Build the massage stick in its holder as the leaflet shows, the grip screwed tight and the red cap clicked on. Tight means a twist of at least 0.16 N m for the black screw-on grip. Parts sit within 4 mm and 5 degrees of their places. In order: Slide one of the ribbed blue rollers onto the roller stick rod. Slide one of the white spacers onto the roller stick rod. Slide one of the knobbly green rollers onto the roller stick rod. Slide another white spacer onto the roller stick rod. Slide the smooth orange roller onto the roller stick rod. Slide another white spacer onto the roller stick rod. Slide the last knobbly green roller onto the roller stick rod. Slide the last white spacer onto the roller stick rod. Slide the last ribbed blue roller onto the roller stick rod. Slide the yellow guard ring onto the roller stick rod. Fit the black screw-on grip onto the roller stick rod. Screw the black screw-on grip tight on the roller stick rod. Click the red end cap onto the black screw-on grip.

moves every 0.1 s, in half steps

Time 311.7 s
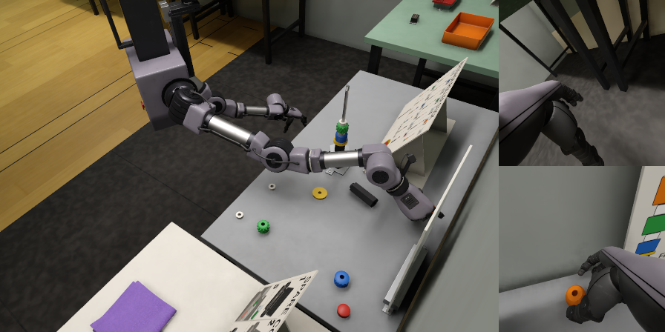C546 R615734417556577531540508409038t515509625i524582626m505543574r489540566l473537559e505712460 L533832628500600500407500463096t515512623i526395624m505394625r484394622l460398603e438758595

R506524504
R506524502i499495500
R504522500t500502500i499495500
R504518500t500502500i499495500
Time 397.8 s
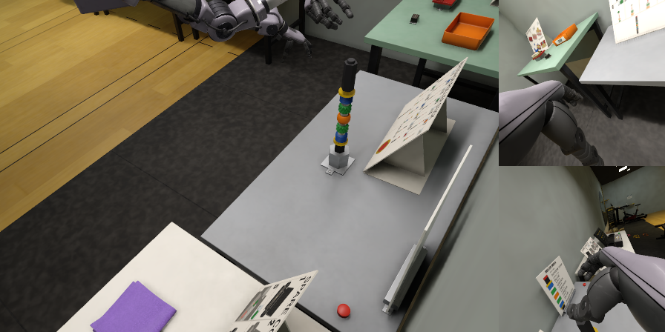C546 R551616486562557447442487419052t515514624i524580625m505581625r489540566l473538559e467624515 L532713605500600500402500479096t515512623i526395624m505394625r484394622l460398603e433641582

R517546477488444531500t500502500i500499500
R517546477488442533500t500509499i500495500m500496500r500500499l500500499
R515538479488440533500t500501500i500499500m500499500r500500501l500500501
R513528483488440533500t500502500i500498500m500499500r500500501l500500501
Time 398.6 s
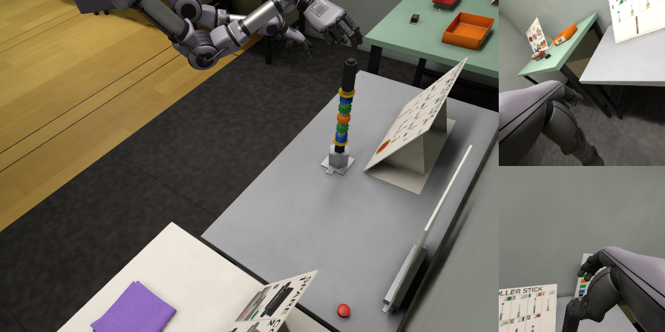C546 R556628481554584490537466414049t515515624i523579625m505579625r489540567l473538560e452640504 L532713605500600500402500479096t515512623i526395624m505394625r484394622l460398603e433641582

R508504492488440533500
R508506492488442533500
R508506494488442535500
R508506494488440535500
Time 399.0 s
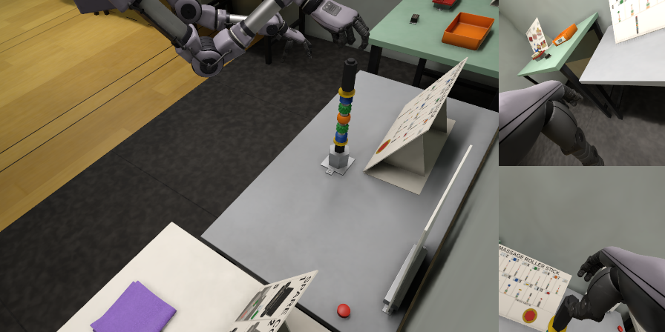C546 R557630480532595501578474442049t515515624i523579625m505579625r489540567l473538560e456640494 L532713605500600500402500479096t515512623i526395624m505394625r484394622l460398603e433641582

R508506496490440536500
R508508496490440536500
R508512496490442534500
R508520496490450530500
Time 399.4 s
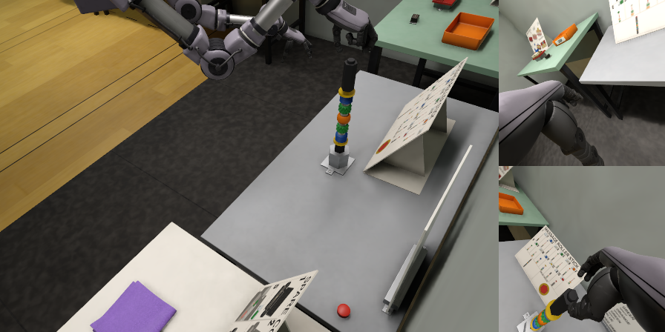C546 R558633479506600502598494483049t515515624i523579625m505579625r489540567l473538560e465635482 L532713605500600500402500479096t515512623i526395624m505394625r484394622l460398603e433641582

R504538498495470518500
R502556500500488508500
R498562502
R500548500
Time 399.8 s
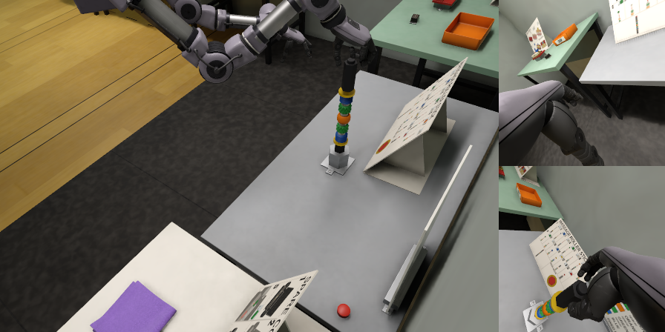C546 R558644479500600501600500493049t515515624i523579625m505579625r489540567l473538560e465636479 L531713605500600500402500479096t515512623i526395624m505394625r484394622l460398603e433641582

R500530500
hold
hold
hold
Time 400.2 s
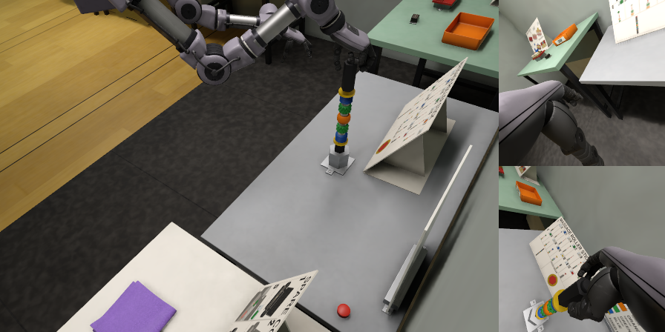C546 R558647479500600501600500493049t515515624i523579625m505579625r489540567l473538560e463637479 L532713605500600500402500479096t515512623i526395624m505394625r484394622l460398603e433641582

R500500500500488500500t500504500i500497500m500497501
R500500500500480500500t500505500i500495500m500496501
R500498498498486500500t500505500m500495500
Rt500504500i500495500m500495500
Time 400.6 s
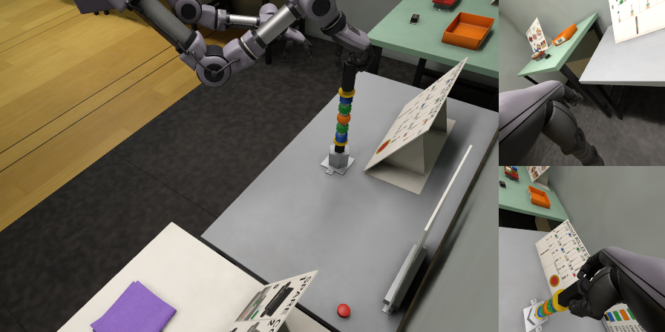C546 R558646479500600500600500502040t515519625i523574625m505575625r489540567l473538560e463637476 L532713605500600500402500479096t515512623i526395624m505394625r484394622l460398603e433641582

Rt500504500i500495500m500494500
Rt500504500i500495500m500495500
Rt500504500i500495500m500495500
Rt500505500i500495500m500494500
Rt500505500i500495500
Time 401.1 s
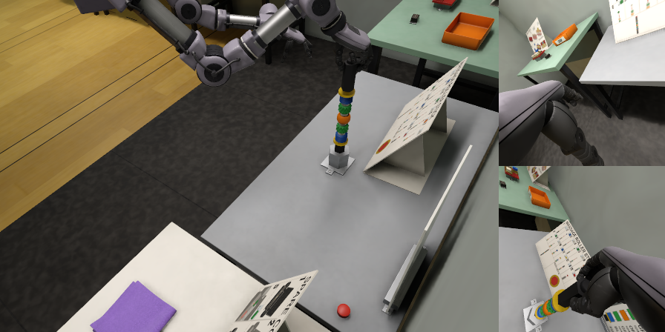C546 R558646479500600500600500502030t515523625i522568625m505569626r489540567l473538560e463637476 L532713605500600500402500479096t515512623i526395624m505394625r484394622l460398603e433641582

R500500500500504500500t500502500i500499500m500499500
R500502500500522500500t501511498i500496499m500496498r500500498l500500498
R502502500502546500500t502520494i499492497m500492496r500500497
R502502500500574500500t503525492i499489497m500488495l500500497
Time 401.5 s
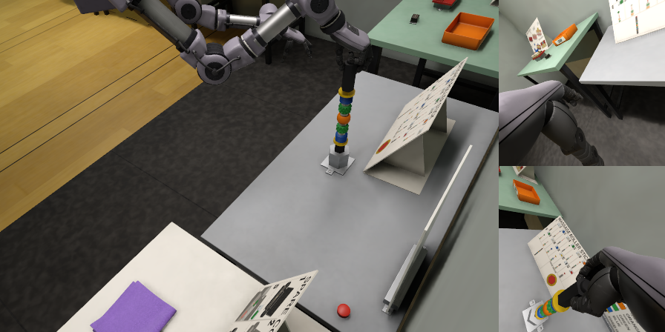C546 R558646479500600501599500485028t515525625i522567625m505568626r489540565l473538559e463637480 L532713605500600500402500479096t515512623i526395624m505394625r484394622l460398603e433641582

R502502498500594500500t503523493r500500497
R502500500498600500500t503524493i499488497m500487496r500500497l500500498
R502500498498602500500l500500498
R502500498498602500500r500500497l500500498
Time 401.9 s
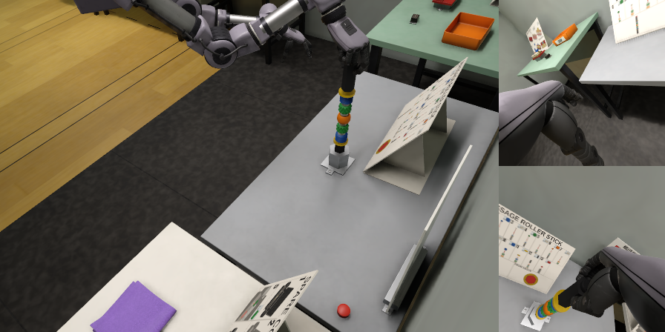C546 R559647479501600501564500423027t515525624i522566625m505568626r489540561l473538556e468631494 L532713605500600500402500479096t515512623i526395624m505394625r484394622l460398603e433641582

R500500498498600502500
R500500498498602502500r500501497l500500498
R500500498500596500500
R498500498500560500500
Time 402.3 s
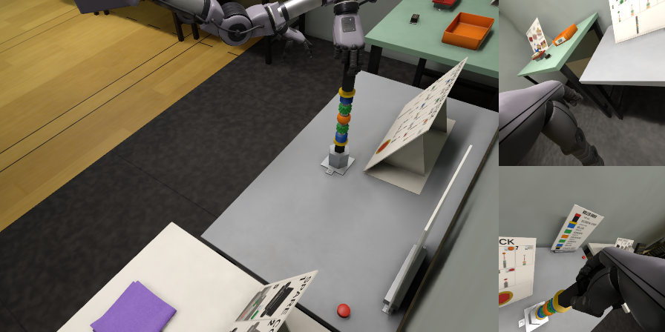C546 R559647478501600500496500400027t515525624i522566625m505568626r488541558l473538554e480617498 L532713605500600500402500479096t515512623i526395624m505394625r484394622l460398603e433641582

Rr500501498l500501498
hold
hold
R500500498500506500500t502518495i499491498m500491497r500501499
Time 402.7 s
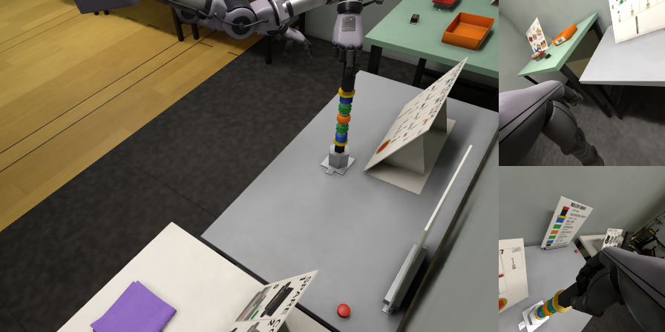C546 R558647478500600500487500401027t515525625i522566625m505567626r488542556l473539552e482614498 L532713605500600500402500479096t515512623i526395624m505394625r484394622l460398603e433641582

R500500498500512500500t501506499i500497499m500497499r500500501
Rt500499500i500501500m500501500l500500501
R500500500500496500500r500499501
R502500502500458500500i500501500m500501500
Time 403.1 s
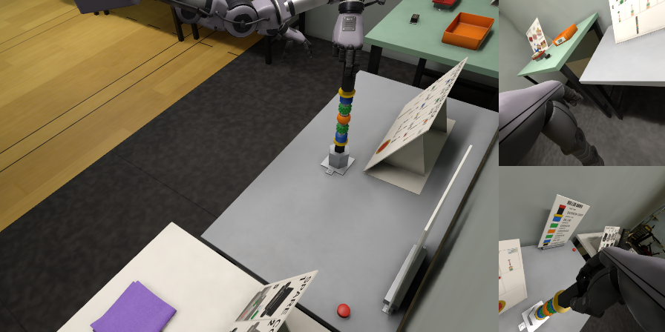C546 R558646478501600500483500401030t515523625i522567625m505569626r488542557l473539553e482613498 L532713605500600500402500479096t515512623i526395624m505394625r484394622l460398603e433641582

R502502502500418500500t500500499i500501500m500501500
R498502502500398500500t500498500i500503500m500503500
R498500502500394500500t500494500i501507500m500506500r500499502l500499502
R500500502500396500500t500491500i501508500m500507500r500499505l500499504
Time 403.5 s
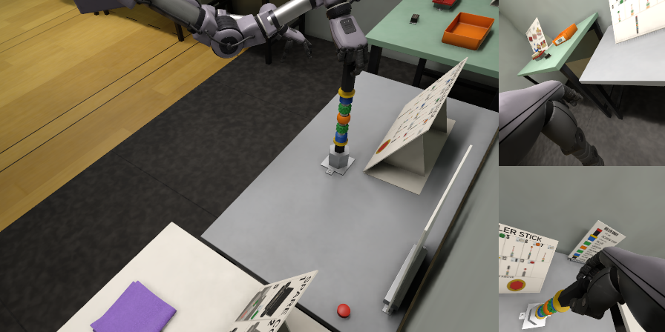C546 R558647479500600500549501413035t515521625i523571626m505572626r488541557l473538553e471628496 L531713605500600500402500479096t515512623i526395624m505394625r484394622l460398603e433641582

R500500502500394498500t500493500r500499506l500499505
R498500502500396498500t500498500r500499506l500500504
R498500502500398498500r500500504
R498498502502396500500m500500499l500500502
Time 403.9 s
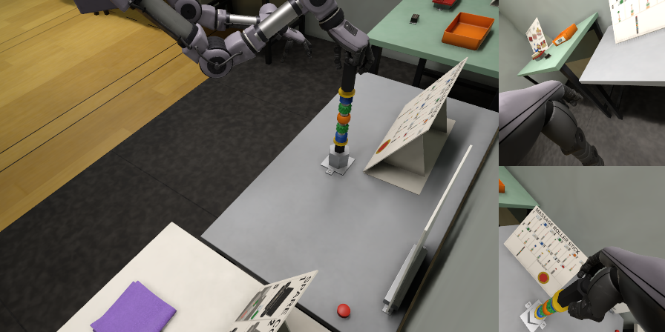C546 R558647479500600499596500473046t515515625i523577625m505577626r489540565l473538558e463636484 L532713605500600500402500479096t515512623i526395624m505394625r484394622l460398603e433641582

R498498500502394500500t500501500l500500501
R498500500502394500500r500500501
R496500500502394500500
R496498500504394500500
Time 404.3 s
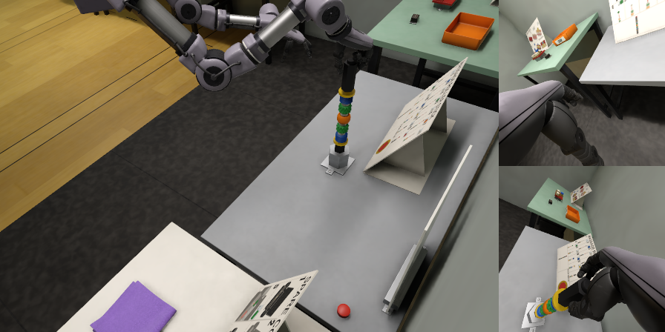C546 R558647479500600499587501549045t515516625i523577625m505577625r489540566l473538559e465634465 L532713605500600500402500479096t515512623i526395624m505394625r484394622l460398603e433641582

R498498498504394502500
R500498498504394502500
R500498498504402500500
R498496500504438500500
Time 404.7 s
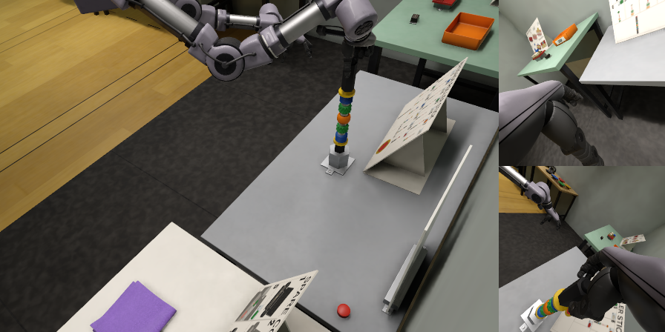C546 R557647479500600500528500596045t515516625i523577625m505577625r489540566l473538559e477621460 L532713605500600500402500479096t515512623i526395624m505394625r484394622l460398603e433641582

hold
hold
R500500500500500500500
hold
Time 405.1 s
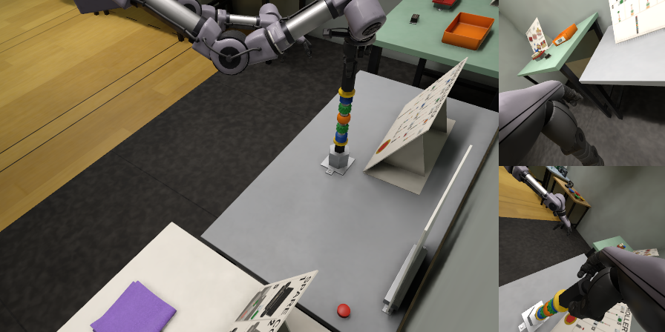C546 R557647479500600501519499598045t515516625i523577625m505577625r489540566l473538559e479619461 L532713605500600500402500479096t515512623i526395624m505394625r484394622l460398603e433641582

hold
R500502500500492500500t500502500i500498500m500499500
R500502500500486500500t500505500i499495500m500496500
R500500500500490500500t500505500
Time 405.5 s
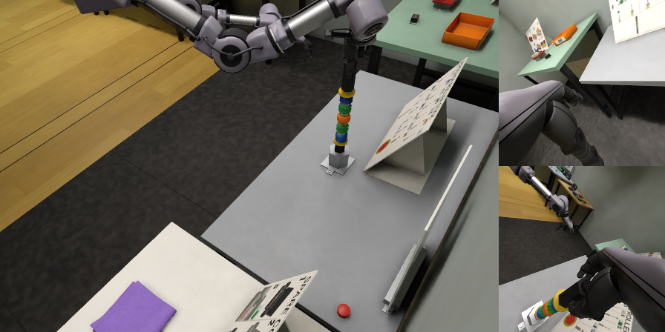C546 R557647479500600501514499599042t515518625i523575625m505575625r489540566l473538559e480618462 L532713605500600500402500479096t515512623i526395624m505394625r484394622l460398603e433641582

Rt500505500i499495500m500496500
Rt500505500i499494500m500496500
Rt500504500m500496501
Rt500505500i499494500m500496501
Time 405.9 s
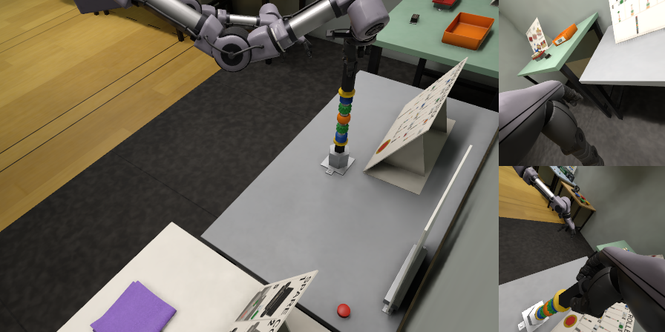C546 R557647479500600501512499599031t515523625i522568626m505570625r489540566l473538559e480617462 L532713605500600500402500479096t515512623i526395624m505394625r484394622l460398603e433641582

Rt500500499i500499500m500495500
R500500500500506500500m500494500
R500500500500512500500t501507499i500496499m500497499
R500500500500524502500t502517497i499491498m500495498r500500498l500500498
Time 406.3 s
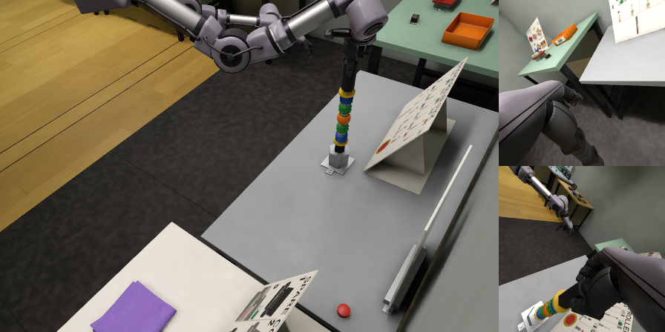C546 R557647479500600501516499599030t515522624i522567626m505567626r489540566l473538559e479618461 L532713605500600500402500479096t515512623i526395624m505394625r484394622l460398603e433641582

R500502500500540502500t503525494i499488497m500491496r500500497
R502502500498564500500t503525492i499487496m500489495l500500497
R502502500498586500500i499486496m500488495r500500497
R502502502500596500500t502524493r500500497l500500498
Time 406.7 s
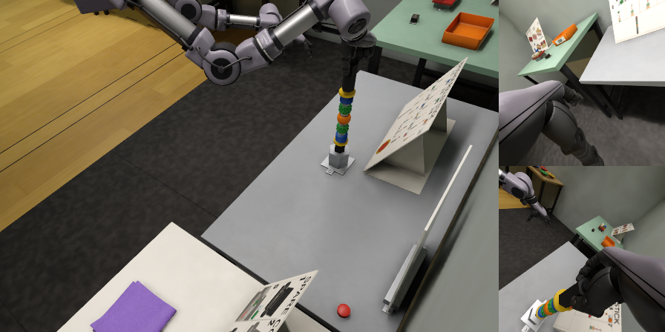C546 R557647479499600500558501581026t515525624i522566626m505567625r489540563l473538557e471627460 L532713605500600500402500479096t515512623i526395624m505394625r484394622l460398603e433641582

R502502502500600498500l500500498
R502502500500598498500r500500497l500500498
R502502500500598500500
R502502500498598500500r500501497l500501498
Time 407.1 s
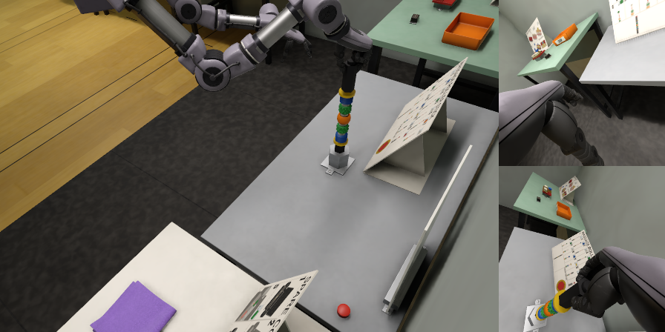C546 R558647479500600502598500520026t514525624i522566626m505567625r489540559l473538554e463636471 L532713605500600500402500479096t515512623i526395624m505394625r484394622l460398603e433641582

R502502500498598500500
R502502498498600502500
R502502498498600502500t504524493r500501498l500501498
R502502498496598502500
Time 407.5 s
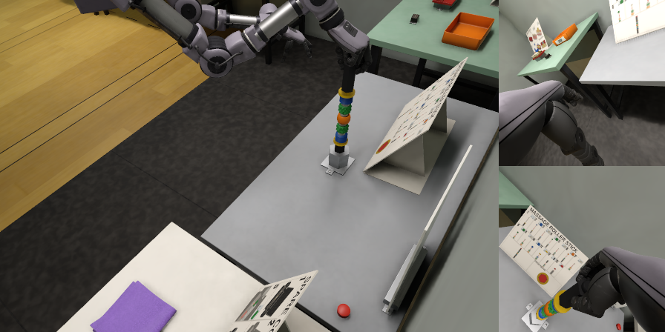C546 R559647479501600502587500450026t514525624i522566626m505567625r488541557l473539553e464635488 L532713605500600500402500479096t515512623i526395624m505394625r484394622l460398603e433641582

R500502500496600502500
R500502500498598502500
R500502498498600502500
R500502498498596502500
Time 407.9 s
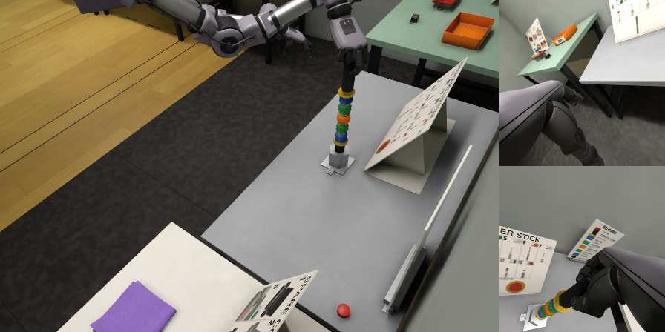C546 R559647478501600500529500404026t514525624i522566626m505567625r488542556l472539551e474625497 L532713605500600500402500479096t515512623i526395624m505394625r484394622l460398603e433641582

R498500498500590502500
R498500498500558502500
R498500498
hold
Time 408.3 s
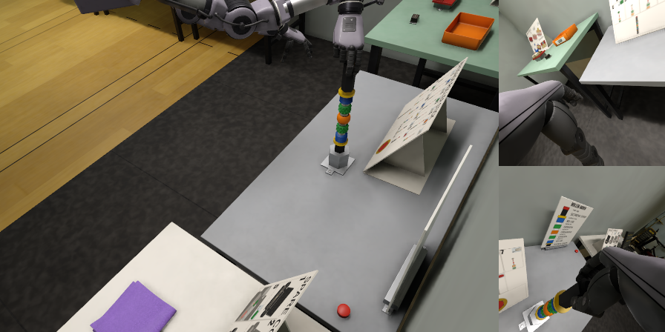C546 R559647478500600500486500401026t515525624i522566626m505567625r488542556l472539551e482614498 L532713605500600500402500479096t515512623i526395624m505394625r484394622l460398603e433641582

R498500500500500500500
hold
Rt502519495i499490497m500492497r500501500l500501500
R500500500500506500500t501506499i500497499m500497499
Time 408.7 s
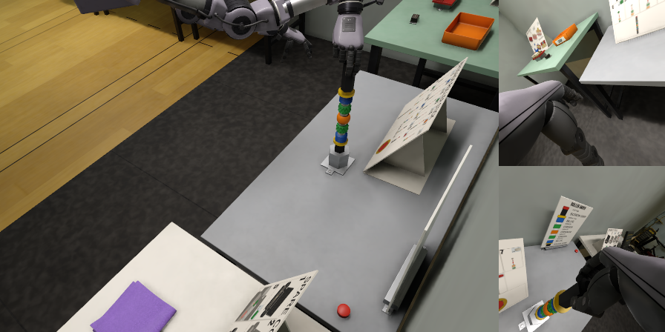C546 R558647478501600500486500401027t515525624i522566626m505567625r488542556l472540551e482614498 L532713605500600500402500479096t515512623i526395624m505394625r484394622l460398603e433641582

R500500500500510500500t500499500i500501500m500501500r500499500l500499500
R500500500498508500500r500499500l500499500
R500500500500496500500t500499500i500501500m500501500
R500502502500458500500i500501500
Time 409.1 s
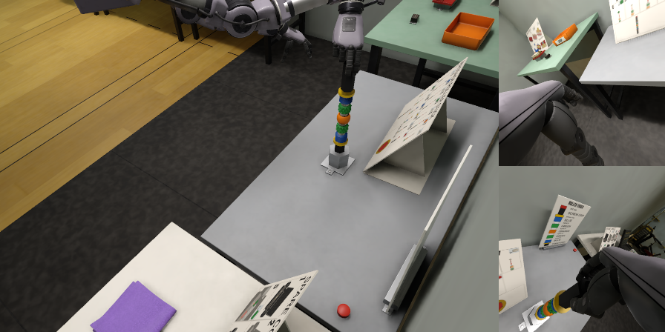C546 R559647478501600500488500401031t514522625i522568626m505569626r488542556l473539551e482613498 L532713605500600500402500479096t515512623i526395624m505394625r484394622l460398603e433641582

R500502502500418500500t500498500i500503500m500503500
R498502502500400500500t500494500i501507500m500506500r500499503l500499502
R500500502500396500500t500493500i501509500m500508500r500499505l500499505
R500500502500398500500r500500507l500499506
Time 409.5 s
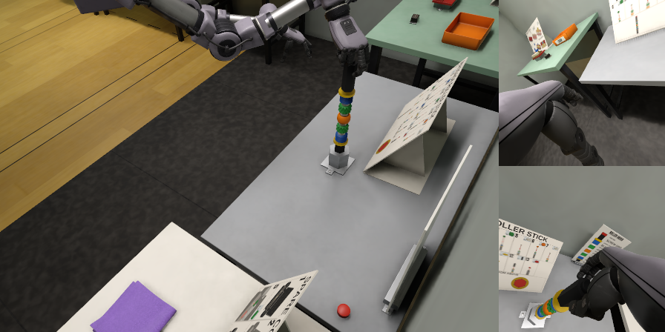C546 R559647479500600500557500418043t514517625i523575626m505575626r489541559l473538554e470628496 L532713605500600500402500479096t515512623i526395624m505394625r484394622l460398603e433641582

R500500502500398498500t501499500i500503500m500503500r500499506l500499505
R498500502500398498500r500499505l500500504
R498500502500398500500
R498498502502396500500r500500502
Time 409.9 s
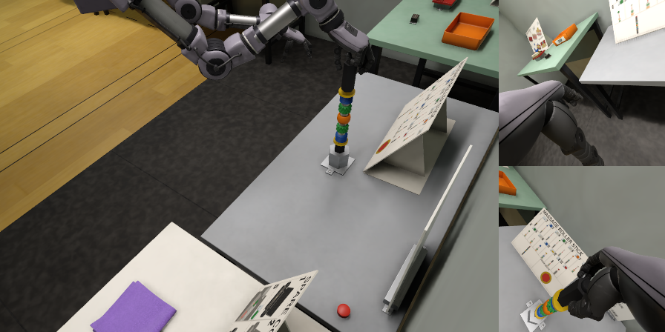C546 R558647479500600499598500480045t515517625i523577626m505577626r489540565l473538559e463636484 L532713605500600500402500479096t515512623i526395624m505394625r484394622l460398603e433641582

R498498500502394500500
R498500500502396500500
R498500500504396500500
R498498500504396500500
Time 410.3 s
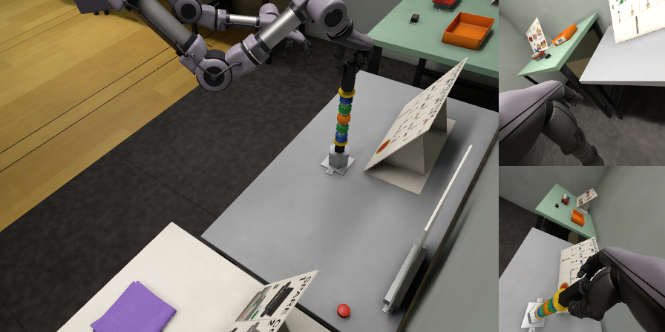C546 R558647479500600499583500556045t515517625i523577626m505577626r489540566l473538559e465634466 L532713605500600500402500479096t515512623i526395624m505394625r484394622l460398603e433641582

R498498498502398500500
R498498498502398502500
R498498498504406502500
R498496498504438502500
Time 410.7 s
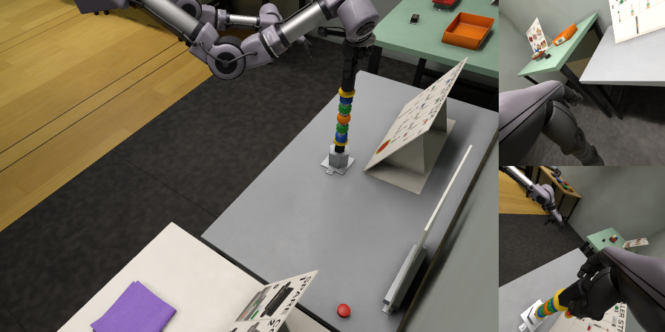C546 R557647479500600500527500596045t515517625i523577626m505577626r489540566l473538559e476622460 L532713605500600500402500479096t515512623i526395624m505394625r484394622l460398603e433641582

R498498500502478502500
hold
hold
R502500500500488500500t500502500i500497500m500498500
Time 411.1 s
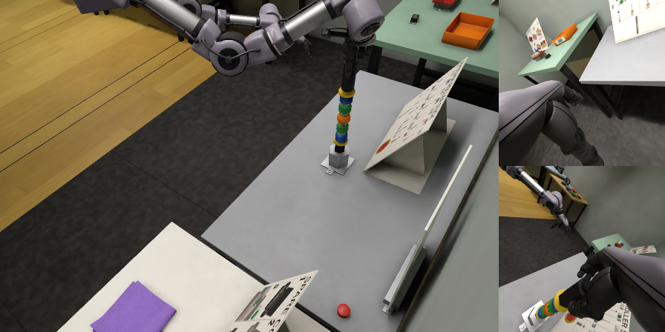C546 R557647479500600500522500598045t515517625i523577626m505577626r489540566l473538559e478620461 L532713605500600500402500479096t515512623i526395624m505394625r484394622l460398603e433641582

R502500498500478500500t500506500i499494500m500494500
R502498500500484500500
Rt500505500i499494500m500494500
Rt500505500i499494500m500494500
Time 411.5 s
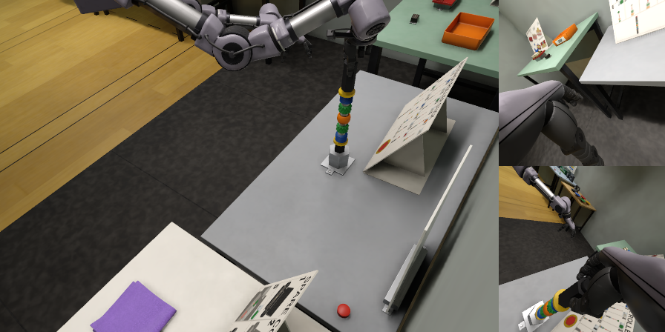C546 R557647479500600500512500599032t515523625i523570626m505570626r489540566l473538559e480617462 L532713605500600500402500479096t515512623i526395624m505394625r484394622l460398603e433641582

Rt500505500i499494500m500494500
Rt500502500i499493500m500494500
Rt500506499i500496499m500497499
R500500500500506500500t501515496i499493498m500494497r500500498l500500498
R500500500500514500500t502525493i499491497m500492496r500500497
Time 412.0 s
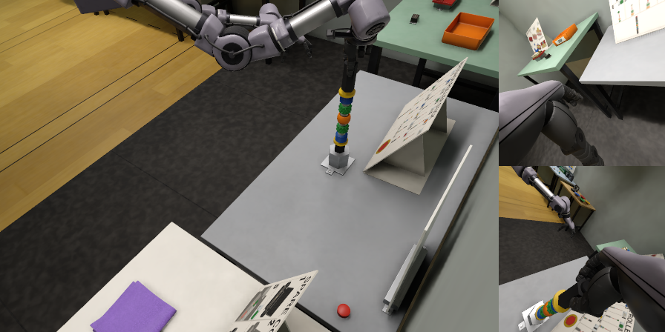C546 R557647479500600500514500599028t515524625i522566626m505567626r489540566l473538559e480617462 L532713605500600500402500479096t515512623i526395624m505394625r484394622l460398603e433641582

R500500500500526500500t503525492i499489496m500490495l500500497
R500500500500540500500t503525492i499487496m500488495r500500497
R502500500500564500500r500500497l500500498
R502500500500586500500l500500498
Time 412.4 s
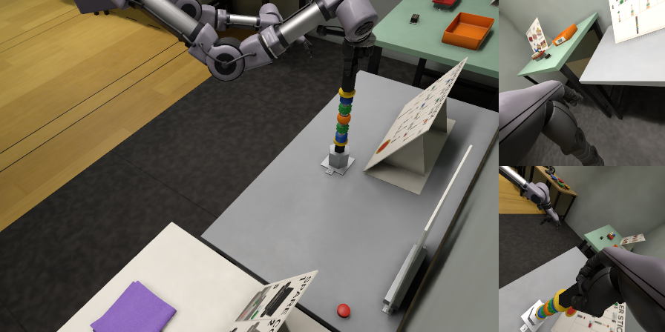C546 R557647479499600500544500590026t515526624i522567626m505567625r489540562l473538556e474624460 L532713605500600500402500479096t515512623i526395624m505394625r484394622l460398603e433641582

R502500502500596500500r500500497l500500498
R502500502500598500500
R504500502500596498500r500501497l500501498
R504500500498598500500
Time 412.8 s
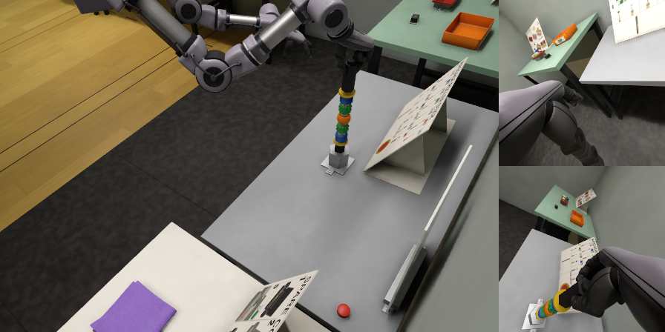C546 R558647479500600501592499539026t515526624i522567626m505567625r489540559l473538554e464635467 L532713605500600500402500479096t515512623i526395624m505394625r484394622l460398603e433641582

R502500500498600500500
R502500500498600500500i499486496r500501498l500501498
R502500498498598502500
R504500498498600502500
